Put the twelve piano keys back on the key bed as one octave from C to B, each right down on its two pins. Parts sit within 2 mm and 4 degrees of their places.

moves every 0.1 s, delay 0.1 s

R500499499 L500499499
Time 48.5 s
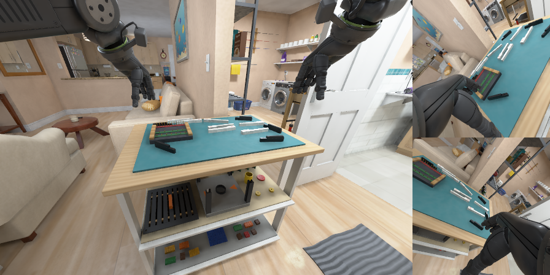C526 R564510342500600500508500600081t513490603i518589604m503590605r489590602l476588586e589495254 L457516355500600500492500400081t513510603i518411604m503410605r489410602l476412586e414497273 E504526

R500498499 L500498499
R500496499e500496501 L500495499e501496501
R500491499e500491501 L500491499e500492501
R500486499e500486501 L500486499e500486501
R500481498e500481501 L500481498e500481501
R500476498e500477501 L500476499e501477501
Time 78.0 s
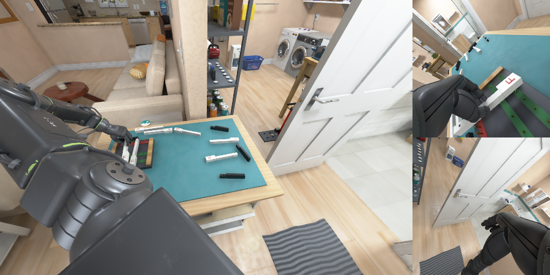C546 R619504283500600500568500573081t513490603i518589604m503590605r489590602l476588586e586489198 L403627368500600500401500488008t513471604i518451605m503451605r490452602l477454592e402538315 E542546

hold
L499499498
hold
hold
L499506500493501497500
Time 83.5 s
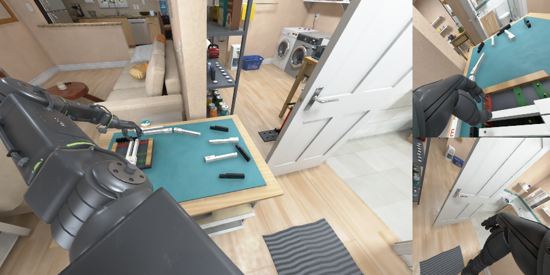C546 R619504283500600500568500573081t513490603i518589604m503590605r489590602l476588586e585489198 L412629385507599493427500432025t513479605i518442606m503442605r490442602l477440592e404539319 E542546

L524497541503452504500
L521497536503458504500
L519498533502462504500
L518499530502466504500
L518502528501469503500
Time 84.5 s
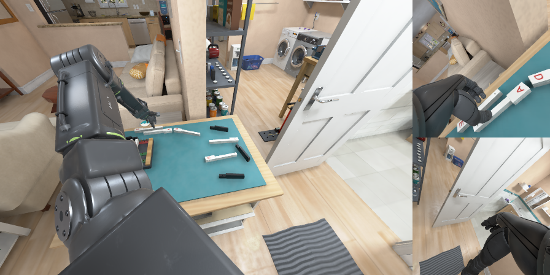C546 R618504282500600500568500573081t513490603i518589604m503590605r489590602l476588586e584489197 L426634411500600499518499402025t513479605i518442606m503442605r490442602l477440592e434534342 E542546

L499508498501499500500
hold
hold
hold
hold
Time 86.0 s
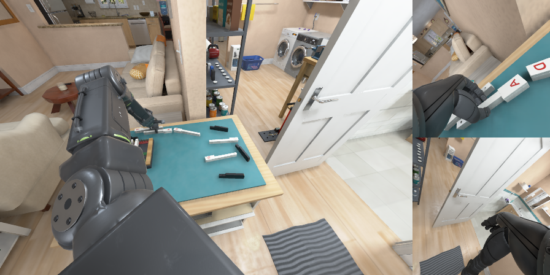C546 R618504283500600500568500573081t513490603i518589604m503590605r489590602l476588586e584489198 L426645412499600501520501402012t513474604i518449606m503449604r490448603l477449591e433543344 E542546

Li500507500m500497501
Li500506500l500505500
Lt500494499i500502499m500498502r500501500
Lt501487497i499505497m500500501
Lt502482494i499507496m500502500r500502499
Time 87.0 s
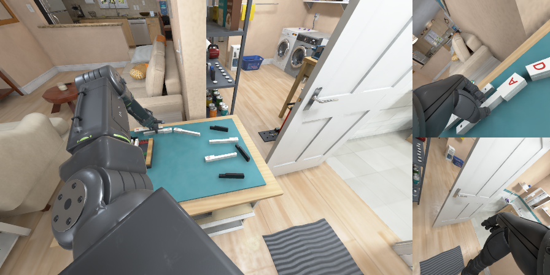C546 R619504283500600500568500573081t513490603i518589604m503590605r489590602l476588586e584489198 L426645412499600501520501402007t513473605i517453606m503453604r490451601l476457592e433543344 E542546

hold
hold
hold
hold
L500499499500500500500
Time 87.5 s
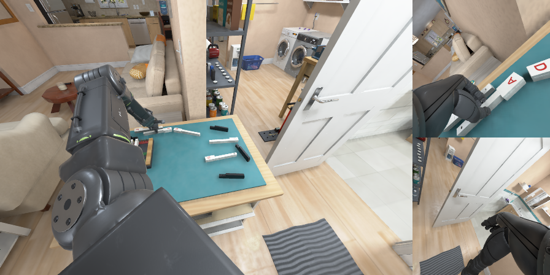C546 R618504283500600500568500573081t513490603i518589604m503590605r489590602l476588586e584489198 L426645412499600501520502402007t513473605i517453606m503453604r490451601l476458591e433542343 E542546

hold
hold
Lt500482494m500504498
hold
hold
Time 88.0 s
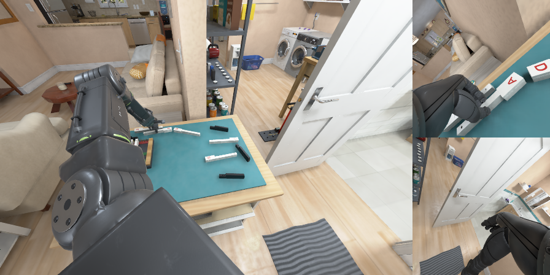C546 R618504283500600500568500573081t513490603i518589604m503590605r489590602l476588586e585489197 L426644412499600501520502402008t513473605i517453606m503453605r490451601l476458591e433542343 E542546

hold
hold
Lt501488497i500509497m501503499
L500501498499500499500t500496499i500503499m500501500
L499503497t500501500i500499500m500499500r500499500l500499500
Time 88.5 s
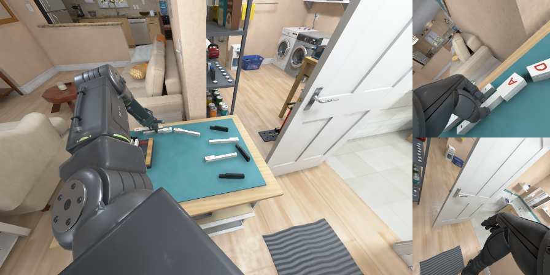C546 R618504282500600500568500573081t513490603i518589604m503590605r489590602l476588586e585489197 L426644412499600501520501402008t512473605i517453606m503453604r490451601l476458591e433542343 E542546

L500503497499501499500t500501500i500498500m500498500r500498500l500498500
Lt500501500i500498500m500497500r500497500l500497500
L499503499t500502500i500497500m500496501r500497500l500497500
Lt500505499i500493499m500491501r500494500l500494500
Li500493499m500490502l500489500
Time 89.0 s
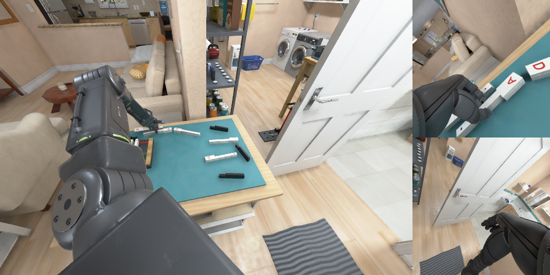C546 R618504283500600500568500573081t513490603i518589604m503590605r489590602l476588586e585489198 L426645412500600501519501402014t512477605i517449606m503452603r490447601l476454591e433543343 E542546

Lt500502499m500488502r500497501
Lt500498500i501498500m500490503l500492500
L500502499m500490503
L500500500m500490503
L499497500m500489503
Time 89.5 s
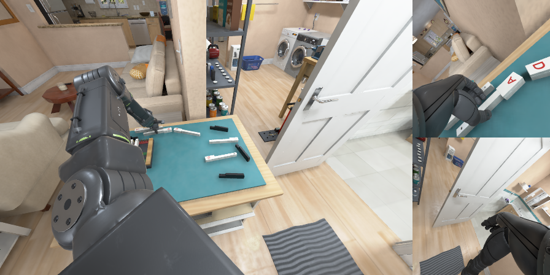C546 R619504283500600500568500573081t513490603i518589604m503590605r489590602l476588586e585489198 L426645412500600501520501402020t512477604i518444605m503445604r490444602l476443591e433543344 E542546

L499495498
L499493496
L499493495m500499501
Lm500506499
Lm500508499
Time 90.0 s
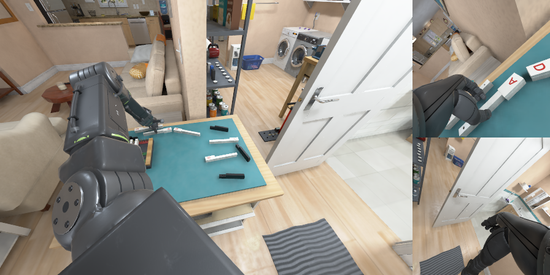C546 R618504282500600500568500573081t513490603i518589604m503590605r489590602l476588586e585489197 L426643411500600500519500402024t512477604i518444605m503436607r490444602l476443591e432540342 E542546

hold
hold
L501499499500499500500
L501501500500494500500
L501503500499489500500
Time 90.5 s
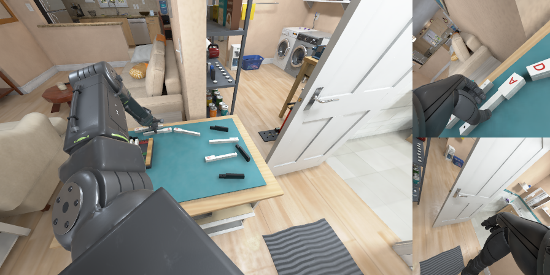C546 R618504282500600500568500573081t513490603i518589604m503590605r489590602l476588586e585489197 L426643411500600500520500402020t512477604i518444605m503444606r490444602l476443591e432540342 E542546

L501505500499490500500
L500506500t500498500i500503500m500504500r500503500l500503500
L500505499t500496500i500506500m500506500r500505500l500505500e501506501
L499503499t500496500r500505500
L500501498t500496500i500506500m500506500r500506500l501505500
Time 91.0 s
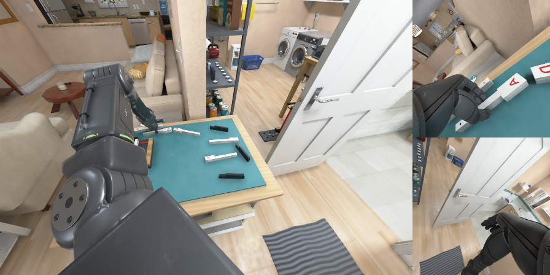C546 R618504282500600500568500573081t513490603i518589604m503590605r489590602l476588586e584489197 L426645411500600499530499405013t512474604i518449606m503449606r490448602l476447591e437542344 E542546

Lt500495500i500506500m500506500r500506500l501505500
Lt500501500i500506500m500502500r500506500
Lt500496499i500502499m500502499r500501499l500506500
Lt501489497i499504498m500503498r500502499l500505500
Lt502482494i499506497m500504498r500502499
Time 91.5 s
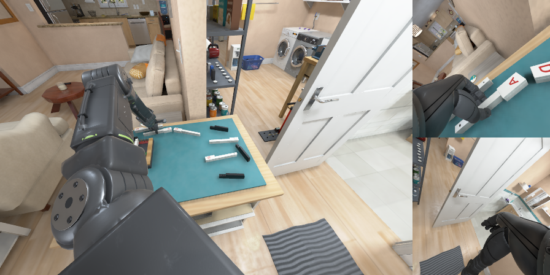C546 R618504282500600500568500573081t513490603i518589604m503590605r489590602l476588586e585489197 L426646411500600499530499405010t512475605i518453606m503452606r489452602l477453592e437542344 E542546

Lt502481493i499507497r500501499
Lt502481494i500509497m501505498r500502499l500502500
Lt501483494i500510496
Lm501506497
L500494499
L500486499
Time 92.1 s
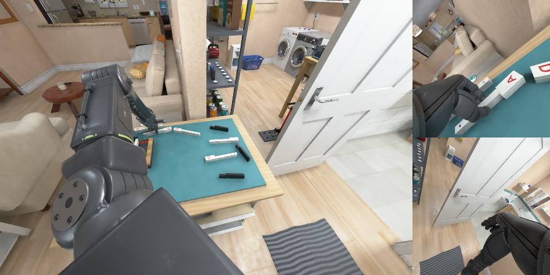C546 R618504282500600500568500573081t513490603i518589604m503590605r489590602l476588586e585489197 L426646411500600499530499404008t513472604i518452606m504452606r489452602l477457592e437542344 E542546

L500473499
L500460498
L499452495501503500500
L497455489500510500500
L494465481500520501500
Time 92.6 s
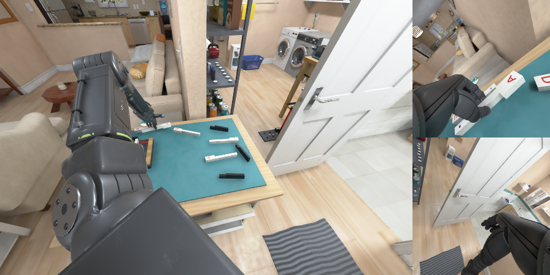C546 R618504282500600500568500573081t513490603i518589604m503590605r489590602l476588586e585489197 L426635411500600500529499404007t513472604i518452606m504452605r489452602l477457592e438532342 E542546

L491480471500532501500
L491492464500541500500
L492500459500546500500
L494503458499549500500
L494503455499552500500
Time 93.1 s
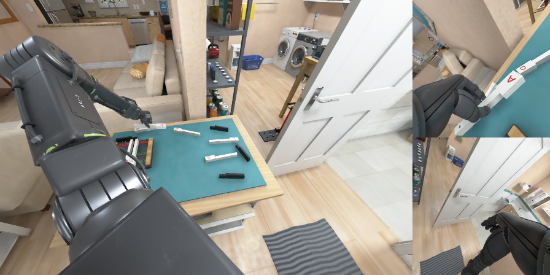C546 R618504282500600500568500573081t513490603i518589604m503590605r489590602l476588586e585489197 L422626401499600500487500401007t513472604i518452606m504452605r489452602l477457592e416527327 E542546

L493502452499556500500
L491501449500559499500
L489501449500560499500t499483494m500505498
L489501452499556499500
L490503458499549499500
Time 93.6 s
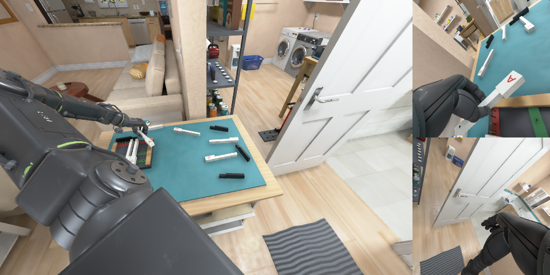C546 R619504283500600500568500573081t513490603i518589604m503590605r489590602l476588586e585489198 L419626382499600501420500439007t513472604i518452606m504452605r489452602l477457592e402533314 E542546

L493507468499537500500
L496511478499525500500
L498510488
L499505494499506500500
hold
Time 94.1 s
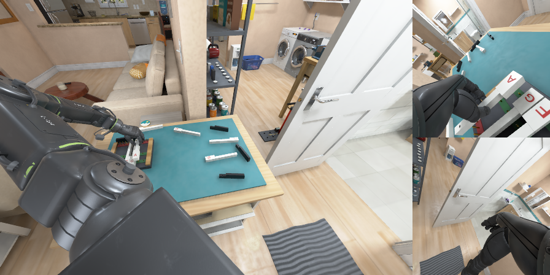C546 R619504283500600500568500573081t513490603i518589604m503590605r489590602l476588586e585489198 L416630370500600501401500485008t513472604i518452606m504452606r489452602l477457592e401537315 E542546

hold
L500499498
hold
L500500499
L500503499499501499500
L500505499
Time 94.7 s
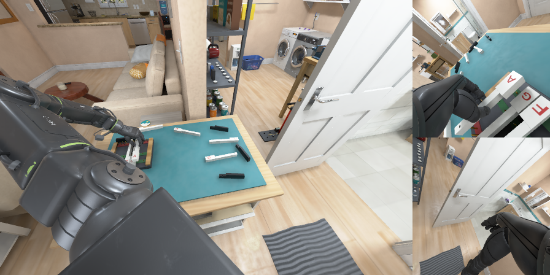C546 R619504283500600500568500573081t513490603i518589604m503590605r489590602l476588586e585489198 L416631370500600500401500487008t513472604i518452606m504452606r489452602l477457592e402538316 E542546

L500505499499501499500
L499504499
L500505499499500500500
L500505498498500500500
hold
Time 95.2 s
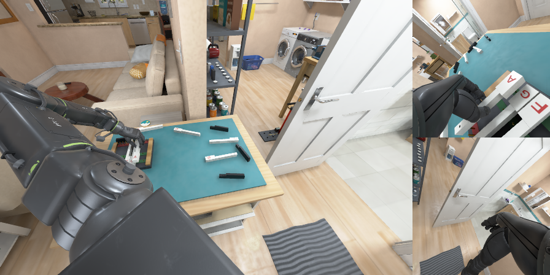C546 R619504283500600500568500573081t513490603i518589604m503590605r489590602l476588586e585489198 L416633370501600498401501488008t513472604i518452606m504452606r489452602l477457592e402540317 E542546

hold
hold
L500499499
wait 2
L500499499501500500500
hold
L500500499
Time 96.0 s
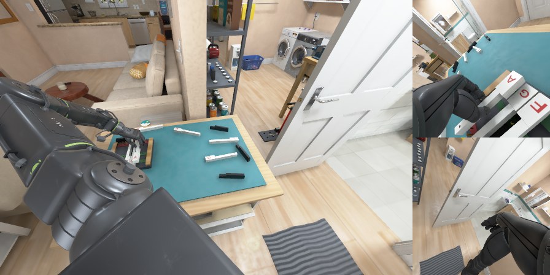C546 R619504283500600500568500573081t513490603i518589604m503590605r489590602l476588586e585489198 L415634370501600498401501488008t513472604i518452606m504452606r489452602l477457592e403541318 E542546

L500502499501500500500
L500505499
L500506498501501500500
L500506498
L500506498
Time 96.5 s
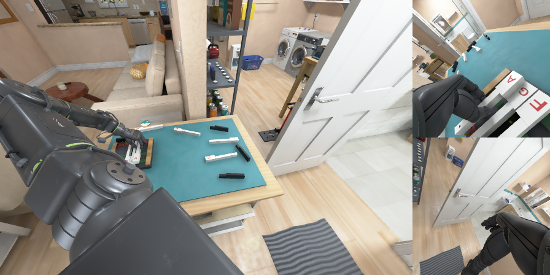C546 R619504283500600500568500573081t513490603i518589604m503590605r489590602l476588586e585489198 L415636370501600499401501489008t513472604i518452606m504452606r489452602l477457592e403542318 E542546

L500506499501500500500t498483494i499511496r501502499
L500507499
L500506499
L500504498
hold
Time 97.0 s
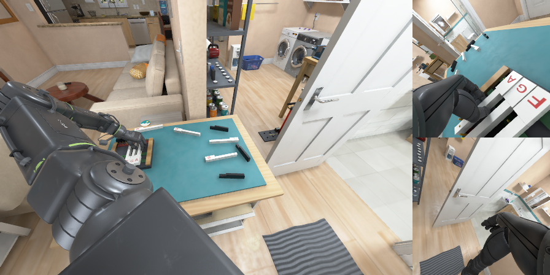C546 R619504283500600500568500573081t513490603i518589604m503590605r489590602l476588586e585489198 L415639370501600499401501489008t512472604i518452606m504452606r490452602l477457592e403544319 E542546

hold
Lr500501500
hold
Lt499484494
Lt499492497i500505498m500502499r500501500
L500500499t500501500i500499500m500500499r500500499
Lm500499500r500499500l500499500
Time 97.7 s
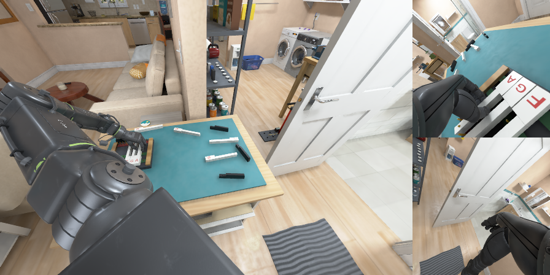C546 R619504283500600500568500573081t513490603i518589604m503590605r489590602l476588586e585489198 L415639370501600499401501489008t512473604i518452606m503452606r490452602l477457592e403544319 E542546

L500498499t500502500i500498500m500498500r500498500l500498500
L500494499t500502500i500498500m500498500r500497500l500497500
L500490499t500504500i500497500m500497500r500496500l500496500
L500484498r500497500
L500479498t500501500i500498500m500497500r500498500l500494500
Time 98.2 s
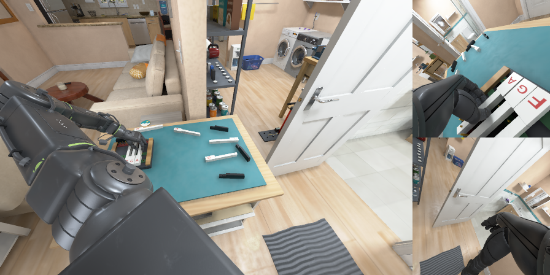C546 R619504283500600500568500573081t513490603i518589604m503590605r489590602l476588586e585489198 L416637370501600499401501489016t513476604i518448606m503448606r490448602l477453591e403542318 E542546

L500477499t500499500r500499500l500493500
L501479499t500498500m500499500l500493500
L500485499l500495500
hold
hold
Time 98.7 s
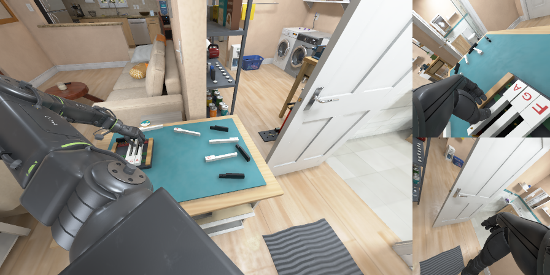C546 R619504283500600500568500573081t513490603i518589604m503590605r489590602l476588586e585489198 L415629370501600499401501489016t513475604i518447606m503446606r490447602l477445592e402538316 E542546

hold
L500496499
L500480499t500505500i500495500m500495500r500495500l500495500
L501465498
L501467498t500504500
L501479498r500498500
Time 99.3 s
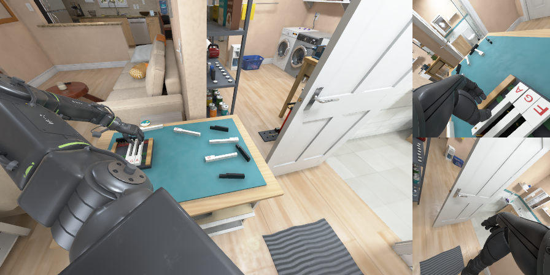C546 R619504283500600500568500573081t513490603i518589604m503590605r489590602l476588586e585489197 L416623370501600499401501489024t513479605i518443606m503442606r490443602l477441592e402532313 E542546

hold
hold
hold
hold
L501499500501500500500
